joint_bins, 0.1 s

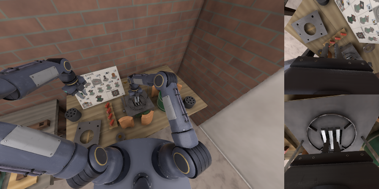R joints -17 75 8 59 -26 72 16, 518 13 871, -25 -8 -97, 37 -93 -2, 10. L joints 24 13 16 97 -25 70 67, 424 345 1105, 0 0 -100, 92 -40 0, 19. Torso joints 586. Base. Camera 46 -4 1592, 60 -4 -80, -6 -100 0

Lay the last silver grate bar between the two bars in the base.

128 128 128 128 128 128 128 59 128 128 128 128 128 128 128 45 128 128 128 128
